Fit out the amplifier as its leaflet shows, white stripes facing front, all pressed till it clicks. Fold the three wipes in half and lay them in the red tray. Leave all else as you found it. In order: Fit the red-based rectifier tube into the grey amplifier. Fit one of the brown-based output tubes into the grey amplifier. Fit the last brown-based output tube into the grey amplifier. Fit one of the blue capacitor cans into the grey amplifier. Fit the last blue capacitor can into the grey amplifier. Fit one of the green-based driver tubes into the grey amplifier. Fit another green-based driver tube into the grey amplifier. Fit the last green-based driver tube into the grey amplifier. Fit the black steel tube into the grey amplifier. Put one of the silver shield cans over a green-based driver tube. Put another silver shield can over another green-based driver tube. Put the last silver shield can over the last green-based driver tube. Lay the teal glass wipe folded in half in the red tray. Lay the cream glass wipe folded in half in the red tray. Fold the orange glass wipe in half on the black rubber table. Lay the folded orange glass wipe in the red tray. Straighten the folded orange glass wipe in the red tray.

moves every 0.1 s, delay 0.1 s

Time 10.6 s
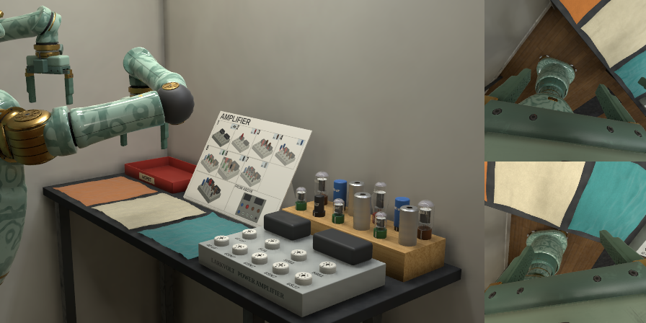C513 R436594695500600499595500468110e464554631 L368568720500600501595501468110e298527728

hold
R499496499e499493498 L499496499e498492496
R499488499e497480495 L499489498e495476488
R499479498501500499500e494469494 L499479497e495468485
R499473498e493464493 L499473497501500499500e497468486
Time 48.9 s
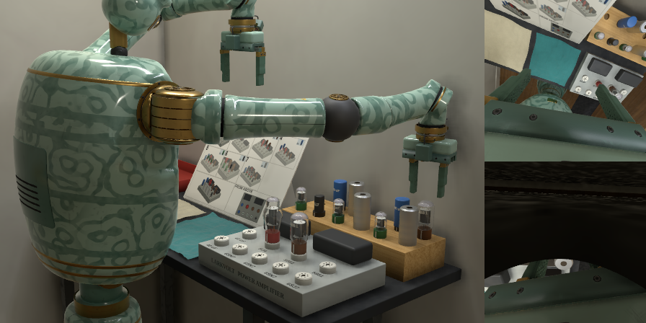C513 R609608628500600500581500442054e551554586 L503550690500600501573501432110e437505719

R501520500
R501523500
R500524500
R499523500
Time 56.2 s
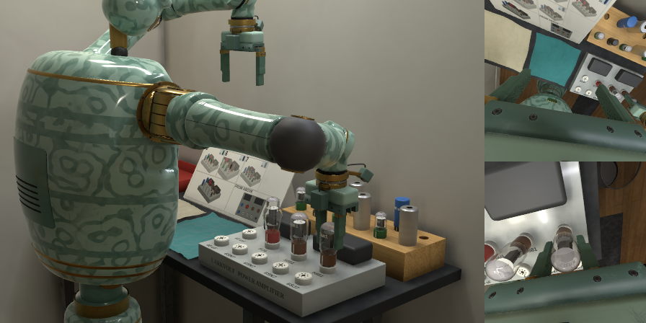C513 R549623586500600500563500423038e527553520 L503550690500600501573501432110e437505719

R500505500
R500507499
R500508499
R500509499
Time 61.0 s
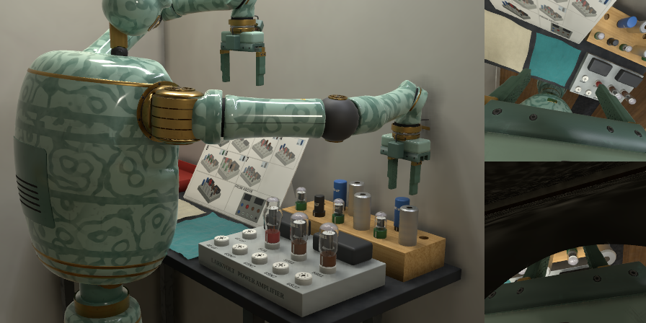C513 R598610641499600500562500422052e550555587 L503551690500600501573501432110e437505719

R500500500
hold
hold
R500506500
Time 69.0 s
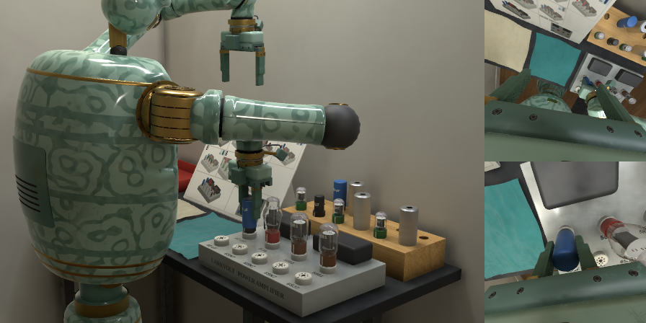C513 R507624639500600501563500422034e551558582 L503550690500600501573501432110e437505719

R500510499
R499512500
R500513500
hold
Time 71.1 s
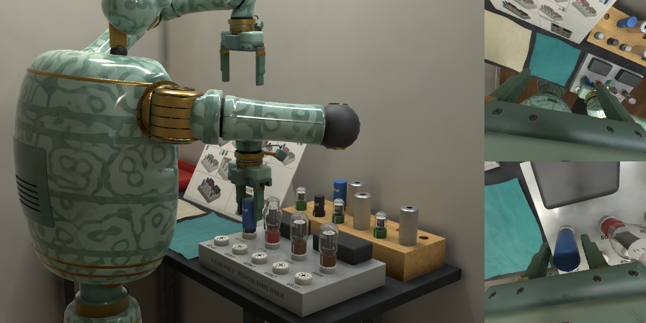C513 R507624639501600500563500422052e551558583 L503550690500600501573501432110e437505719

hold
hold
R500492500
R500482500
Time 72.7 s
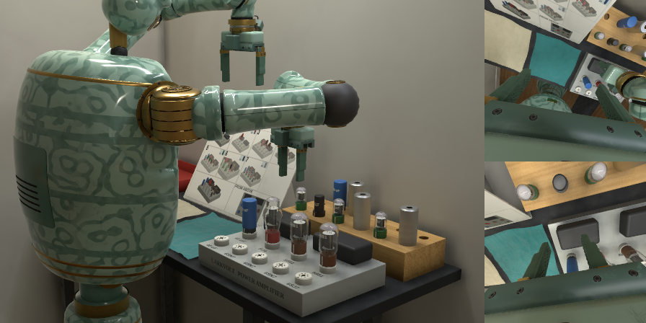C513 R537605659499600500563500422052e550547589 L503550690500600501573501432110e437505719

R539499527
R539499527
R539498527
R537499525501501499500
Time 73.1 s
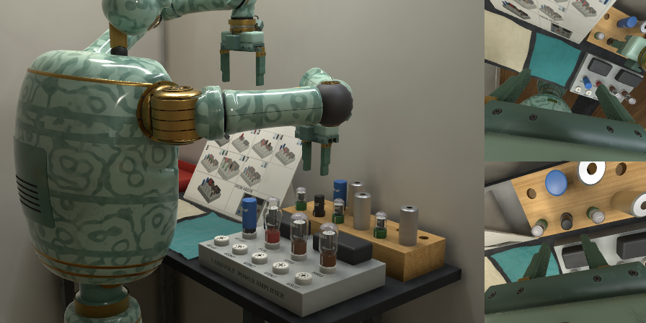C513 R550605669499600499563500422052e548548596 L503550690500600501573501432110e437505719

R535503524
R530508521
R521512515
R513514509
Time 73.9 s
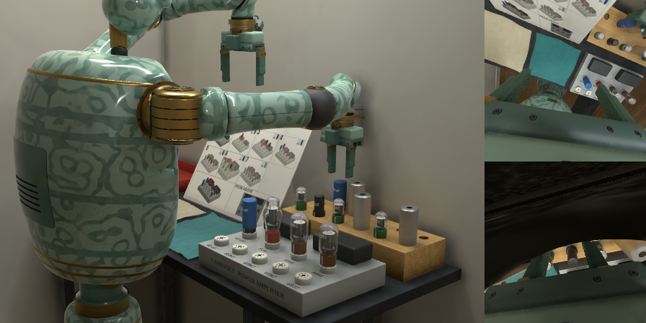C513 R566610681500600500562500422052e542553613 L503550690500600501573501432110e437505719

R499500499500507500496
R500501500500514500500
R500501500500518500500
R499500500501518500500
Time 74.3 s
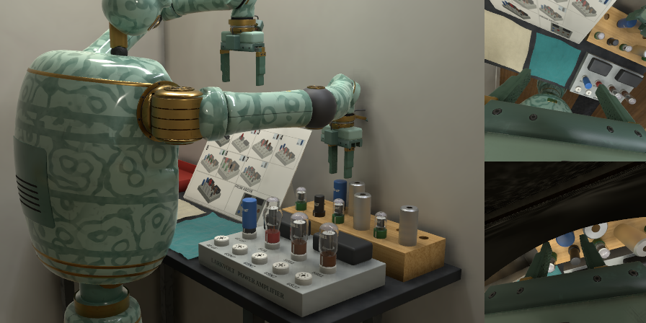C513 R566611681500600500549500413048e542553613 L503550690500600501573501432110e437505719

R499500499501518500500
R500501499500518500500
R500501500500518500500
R500500500500517500500
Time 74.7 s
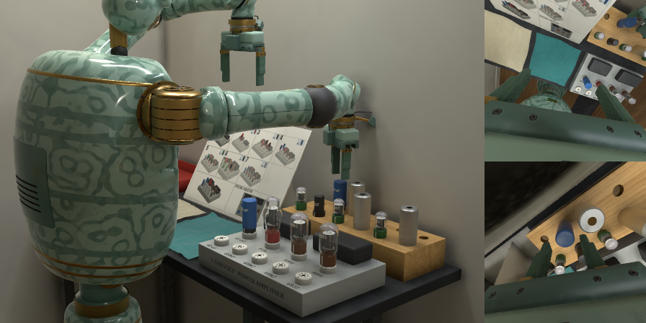C513 R566611681500600500524500403048e542552613 L503550690500600501573501432110e437505719

R499501500500517500500
R499503500500516500500
R499511500500511500500
R500520500
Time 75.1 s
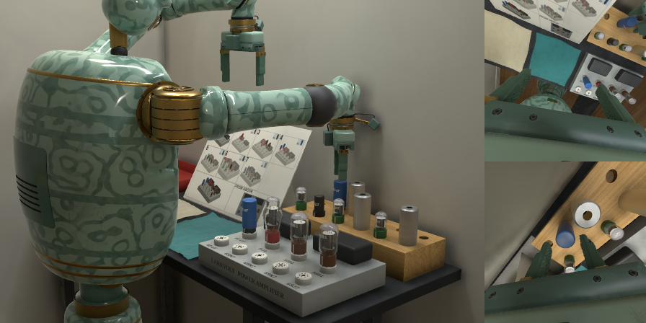C513 R566613681500600500503500400048e542552613 L503550690500600501573501432110e437505719

R500526499
R500526500
R500520500
R499513500
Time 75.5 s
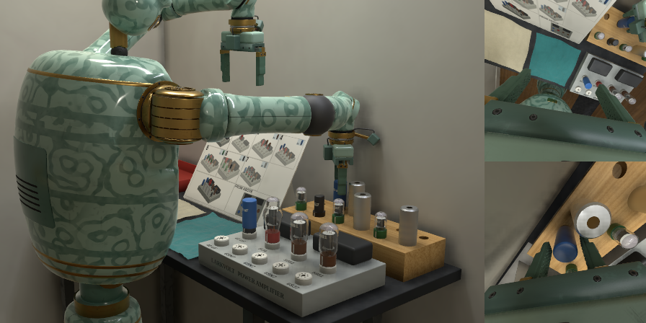C513 R566623681500600499502499400048e541558614 L503551690500600501573501432110e437505719

R500506499
hold
hold
hold
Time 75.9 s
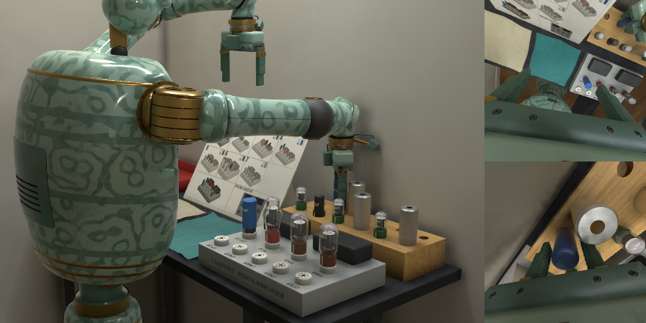C513 R566625680500600500503500400048e541559614 L503550690500600501573501432110e437505719

R499499500500500500492
hold
R500499500500500500492
hold
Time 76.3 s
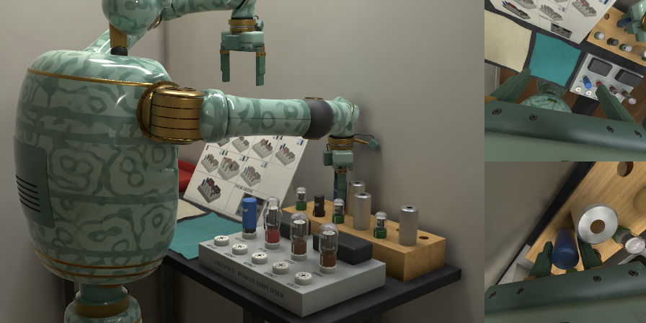C513 R566625681500600500503500400034e541559614 L503550690500600501573501432110e437505719

R499499500500500500492
hold
R500499499501500500492
hold
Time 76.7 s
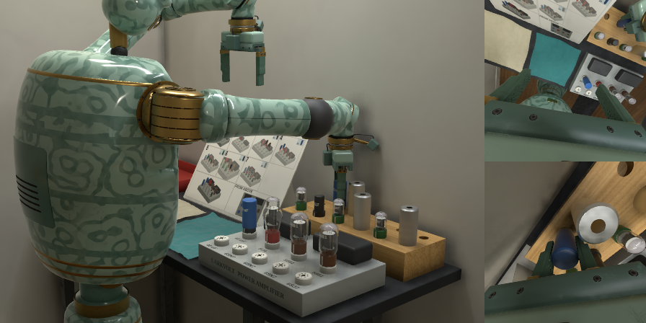C513 R566625681500600500503500400034e541559614 L503550690500600501573501432110e437505719

R500500499500500500500
hold
hold
R499494500
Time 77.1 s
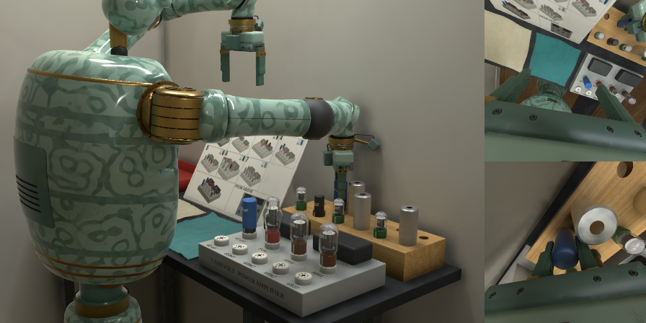C513 R566625680500600500503500400034e541559614 L503550690500600501573501432110e437505719

R499488500
R500481500
R499476500
R499469499
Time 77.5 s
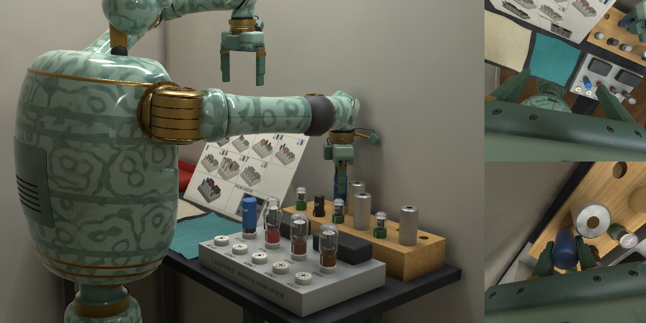C513 R566620681500600500503500400034e542557613 L503550690500600501573501432110e437505719

R498464498
R496462497
R495463496
R494468496
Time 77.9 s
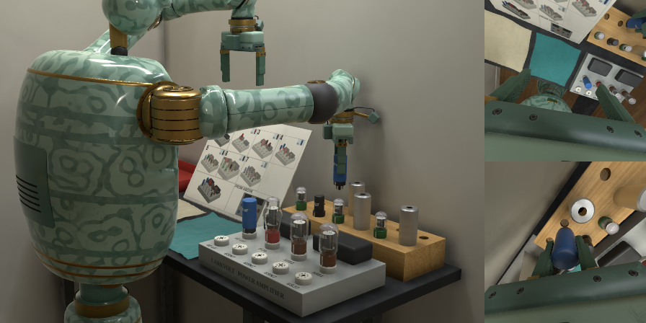C513 R565604680501600500502500400034e543548611 L503550690500600501573501432110e437505719

R495473496
R496480496
R497485497
R498492499
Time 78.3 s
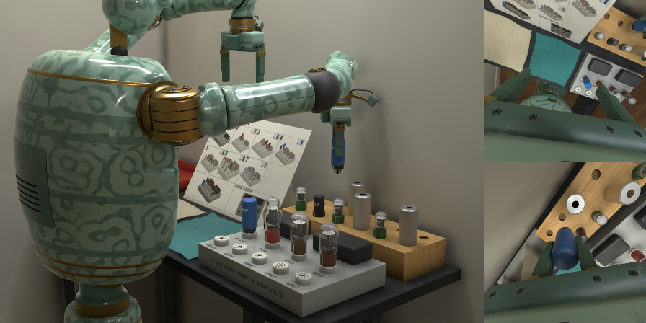C513 R564595678501600500503500400034e544543609 L503551690500600501573501432110e437505719

hold
hold
hold
B496500500
B483500501
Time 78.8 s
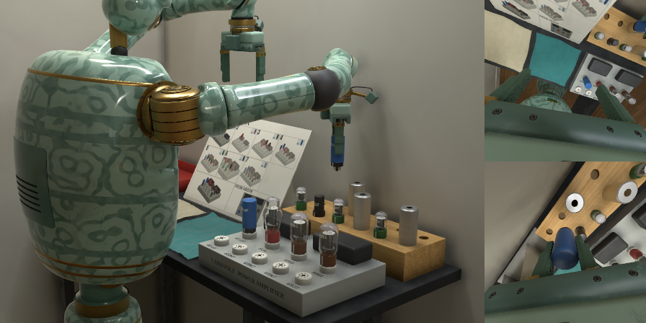C513 R563594678500600500503500400034e543542609 L503551690500600501573501432110e437505719

B468500501
B458500502
B460500501
B471500501
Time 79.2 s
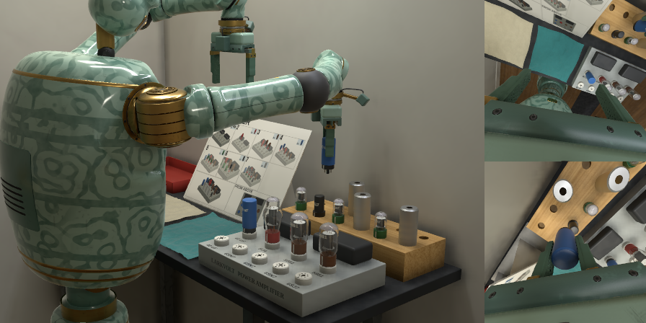C513 R552594670501600500503500400034e532542600 L492550681500600501574501432110e425505710

hold
hold
hold
hold
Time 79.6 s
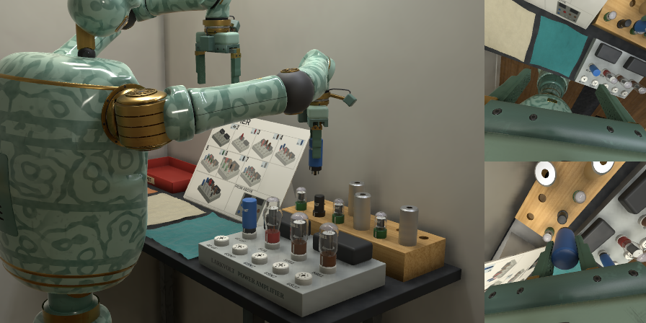C513 R549595668500600500503500400034e529542598 L488551679500600501574501432110e422505708

hold
hold
hold
R495500497
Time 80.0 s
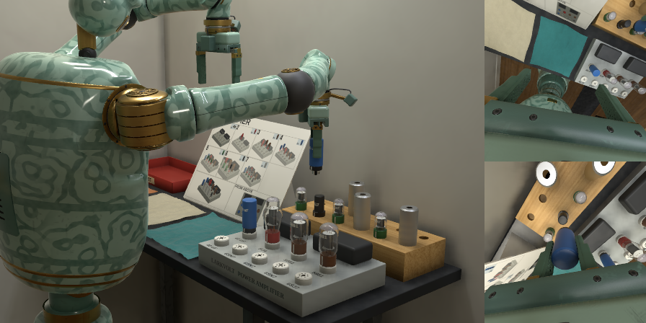C513 R549594667501600500503500400034e529542598 L488550678500600501574501432110e422505708

R488499492
R481499486
R477499483
R471500479
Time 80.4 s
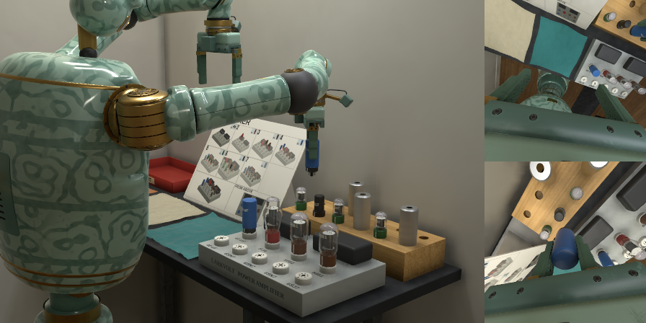C513 R544594664501600500503500400034e532541591 L488550679500600501574501432110e422505708

R467500476
R464500475
R463499474
R464499474
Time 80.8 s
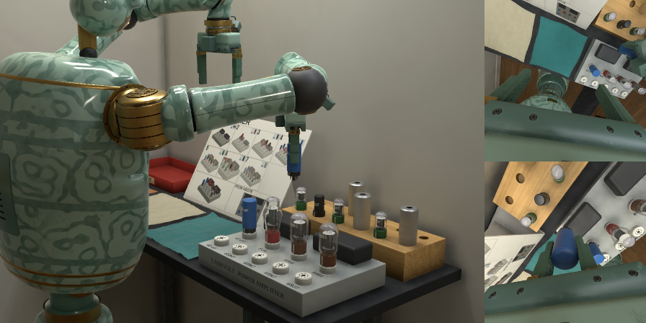C513 R530594654501600501503501400034e535539581 L488550679500600501574501432110e422505708

R464500474
R464500475
R463500474
R464501475499501501500
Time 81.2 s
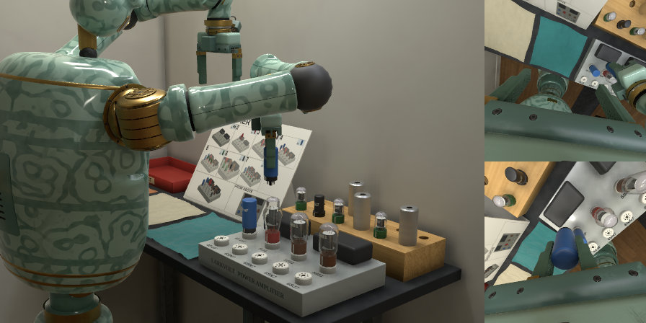C513 R516595643501600501503501400034e535536573 L488551679500600501574501432110e422505708

R465504475e501500489
R471511478
R476519481
R481524484
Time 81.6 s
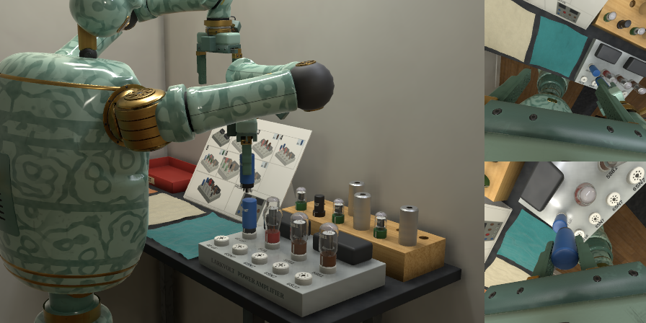C513 R504597634501600500502500400034e536536570 L488551679500600501574501432110e422505708

R486525487
R490521491
R493515494
R496507497
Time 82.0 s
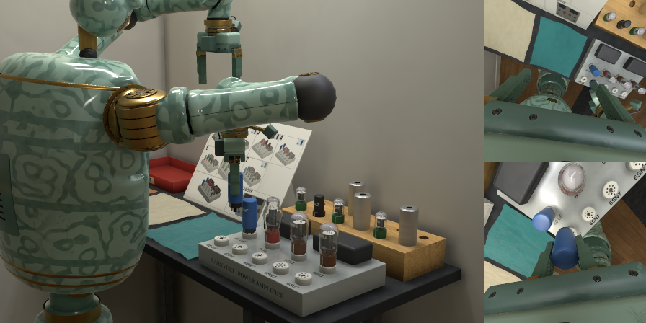C513 R498606629500600500502500400034e537541569 L488550679500600501574501432110e422505708

hold
R500500499
hold
R499500500
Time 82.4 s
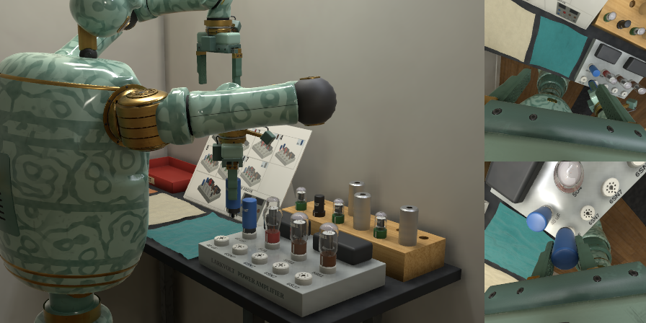C513 R497609628500600500502500400034e537543569 L488550679500600501574501432110e422505708

R497501500
R495504499
R492508498
R490510498
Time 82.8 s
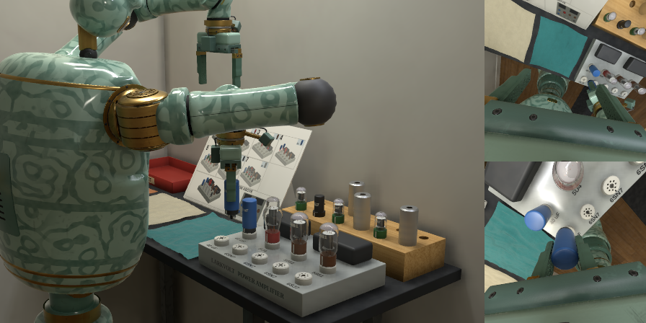C513 R495610627500600500502500400034e537544570 L488550679500600501574501432110e422505708

R488512498
R487514498
R490516498
R494517499
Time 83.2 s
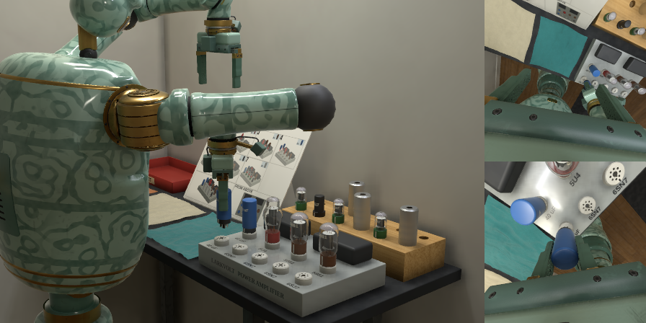C513 R491616627500600500502500400034e537547573 L488550679500600501574501432110e422505708

R497516499
R498514499
R499510500
R500507500
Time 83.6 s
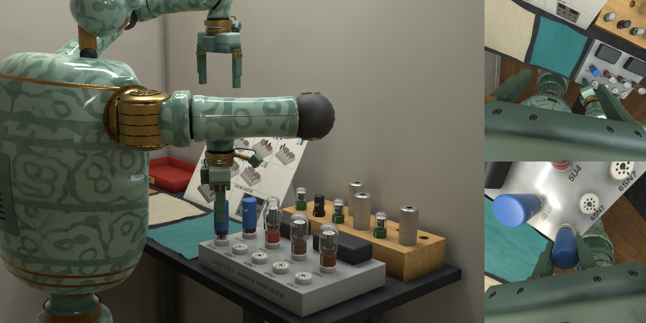C513 R490622626500600500502500400034e537552574 L488550679500600501574501432110e422505708

hold
hold
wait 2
R499501500
R499503500
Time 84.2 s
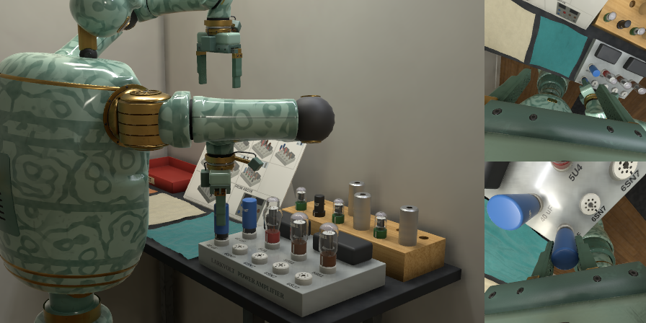C513 R490623626500600500502500400034e537553574 L488550679500600501574501432110e422505708

R500504500
R500505500e500508498
R500506500
R500508500
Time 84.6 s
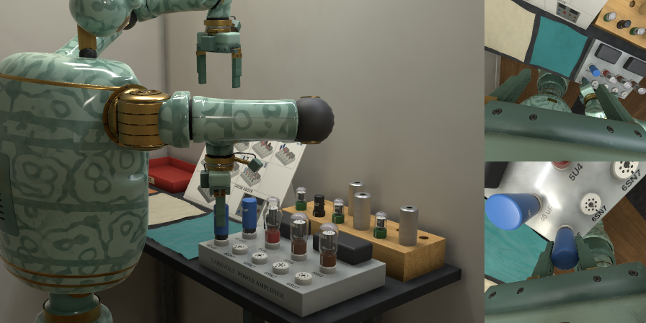C513 R490624627500600500502500400034e537554574 L488550678500600501574501432110e422505708

R500510499
R500512499
R500513500
R500514500
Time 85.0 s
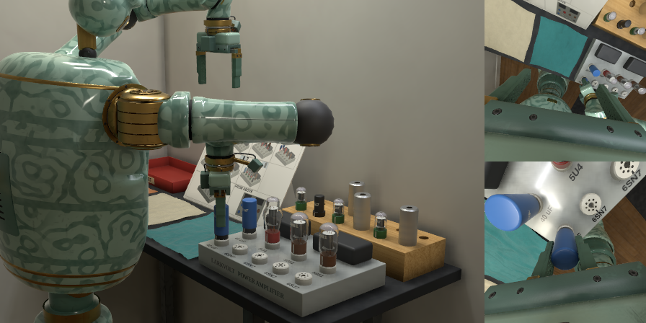C513 R490625627500600500502500400034e537555574 L488550678500600501574501432110e422505708

hold
hold
hold
hold
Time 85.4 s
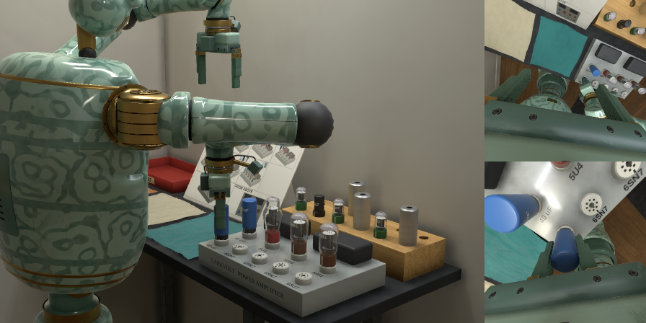C513 R490625627500600500502500400034e537555574 L488550678500600501574501432110e422505708

R500507500
R500504500
R500502500
R500499500
R500498500
R500497500
hold
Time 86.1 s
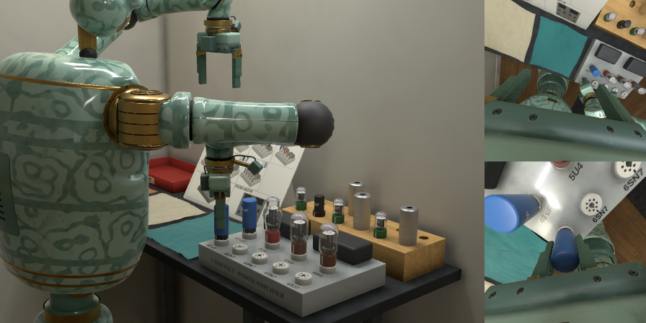C513 R490625627500600500502500400034e537555574 L488550679500600501574501432110e422505708

hold
R500497500500499500514
hold
hold
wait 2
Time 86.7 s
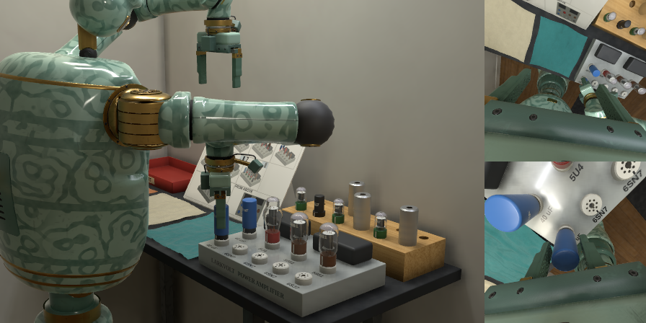C513 R490625627500600500502500400048e537554574 L488550679500600501574501432110e422505708

hold
R499492499
R499482499
R499470500
R500464501
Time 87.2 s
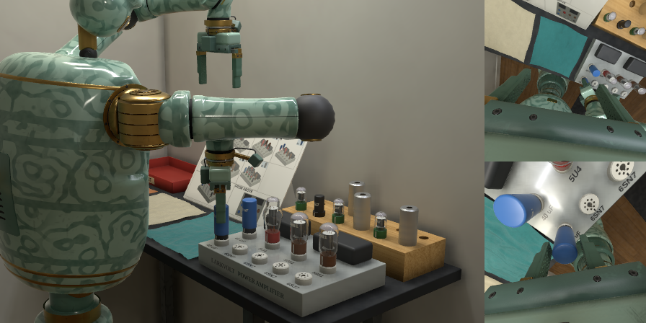C513 R490618626500600500503500400048e537549574 L488550679500600501574501432110e422505708

R505464506500497500500
R511471513500494500500
R521482523500490500500
R528494530499486500500
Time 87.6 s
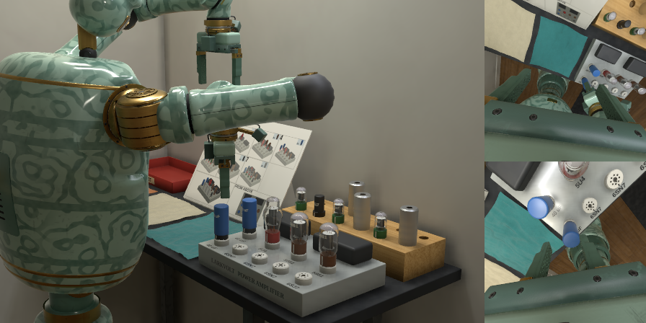C513 R493606630500600500508500400048e536541573 L488550678500600501574501432110e422505708

R532499534500484500500e499513515
R533500536500484500500
R533500536500484500500
R533500535501484500500
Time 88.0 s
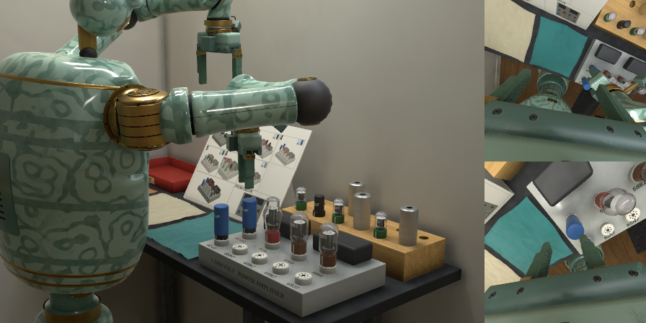C513 R508606647499600499533500406048e535545581 L488550678500600501574501432110e422505708

R533500535501483499500
R532501535501483499500
R532503535500484499500
R533505535500485499500
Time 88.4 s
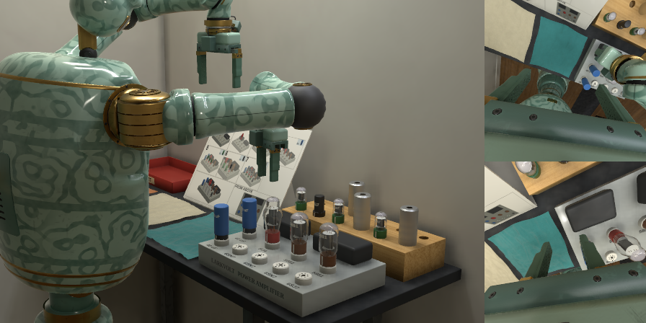C513 R520606660499600500552500415048e534548588 L488550679500600501574501432110e422505708

R533508534501485499500
R534509534501485499500
R532509531501486499500
R528509528501487499500
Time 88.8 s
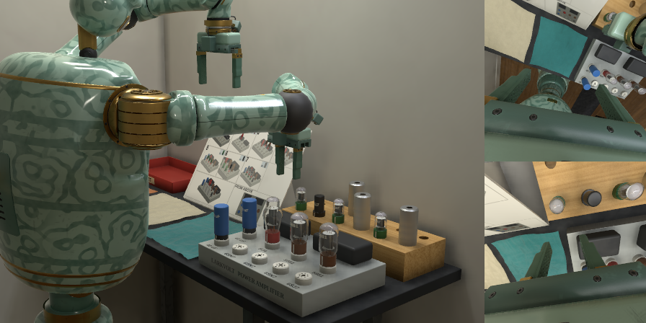C513 R535610676499600500571501429048e526554604 L488550679500600501574501432110e422505708

R521512520501491498500
R513513512
R507509505
R502503501500500499500
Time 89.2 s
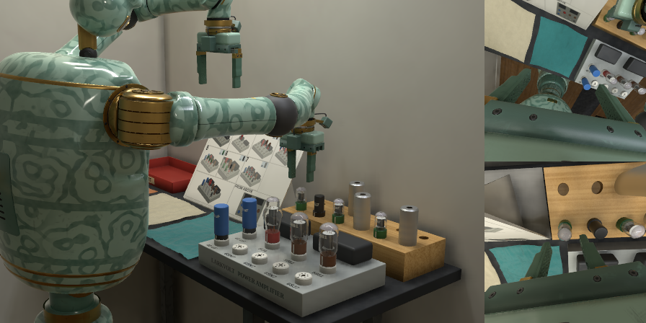C513 R541614682500600500576500435048e521557612 L488550679500600501574501432110e422505708

R500500500
hold
R500500500
R500501500
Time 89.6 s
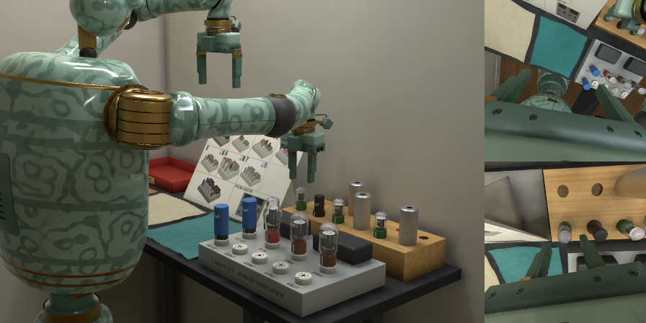C513 R541614682500600500576500435048e521557613 L488550679500600501574501432110e422505708

R500506500
R500511501
R500517501
R500520501
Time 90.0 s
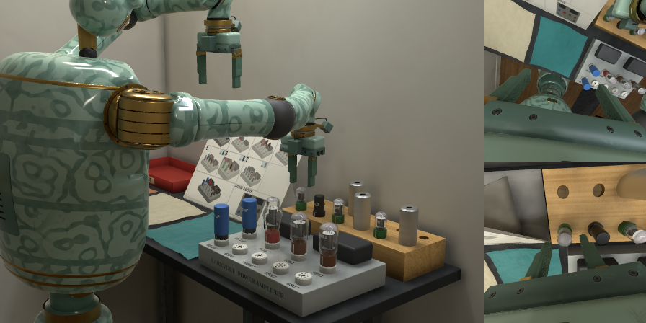C513 R541619682500600500576500435048e520560614 L488550679500600501574501432110e422505708

R501520500
R500520500
R500515500
R499510500
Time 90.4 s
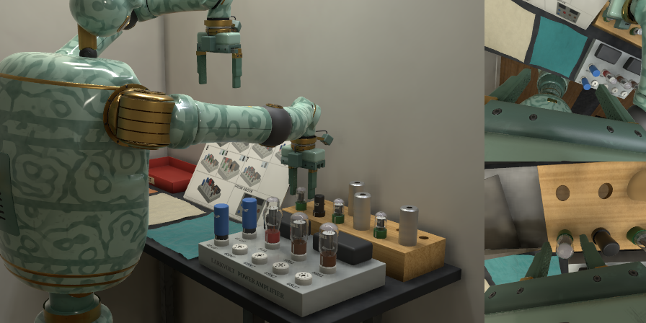C513 R542626682500600500576500435048e518563614 L488550679500600501574501432110e422505708

R500504500
hold
hold
hold
R499500499500500500492
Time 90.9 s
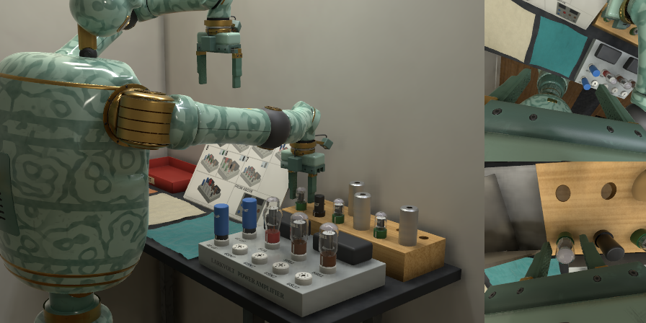C513 R542628682500600500576500435048e518565615 L488550679500600501574501432110e422505708

hold
hold
R500499500500500500492
hold
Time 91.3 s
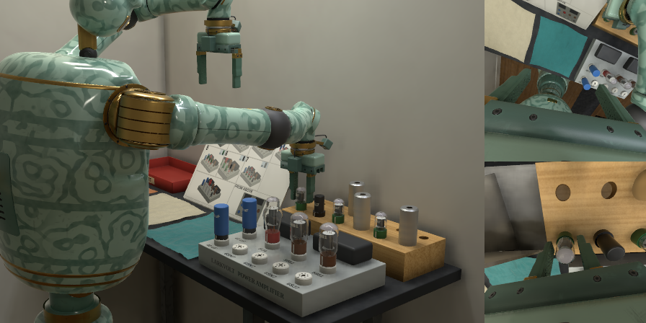C513 R542628682500600500576500435032e518565615 L488550679500600501574501432110e422505708

R500499500500500500492
hold
R499499499500500500492
hold
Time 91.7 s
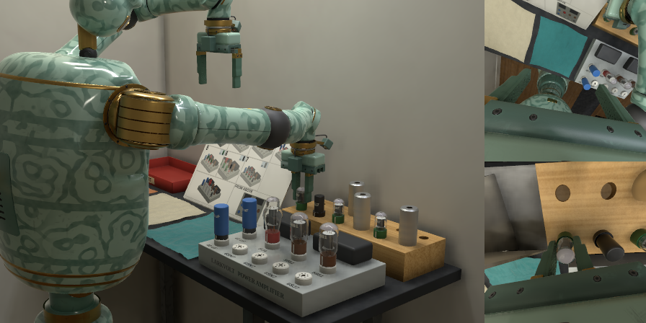C513 R542628682500600500576500435027e518565615 L488550679500600501574501432110e422505708

R500499500500500500492
hold
hold
hold
